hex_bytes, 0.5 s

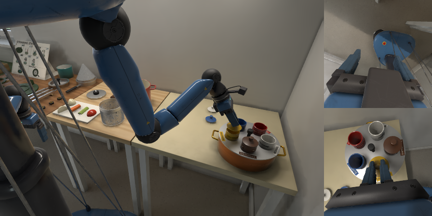R 316 464 632, 54 82 -18, -31 0 -95, 16. L -587 564 636, 0 100 0, 100 0 -5, 94. Base. Camera 627, 0 53 85, 100 -1 0

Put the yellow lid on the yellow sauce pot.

7927FF8A981381F80DE9D800800800800800800000800800800
